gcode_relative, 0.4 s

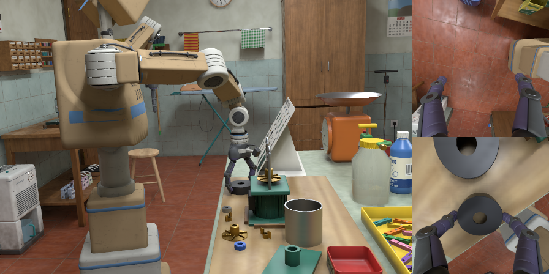R 419 -53 39, 0 0 -100, -86 -51 0, 80, tips 0 -49 146, 0 47 147. L 166 714 231, 0 0 -100, 0 -100 0, 126, tips 0 75 146, 0 -74 147. Base. Camera 117 -1365 470, 14 97 -19, 99 -15 -5

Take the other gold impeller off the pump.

T1 G91 G1 X1.1 Y-4.5 Z34.1 A0.0 B0.0 C0.0 S64.0
T1 M100 (thumb) 0.0 11.8 0.1
T1 M100 (index) 0.0 -8.2 0.2
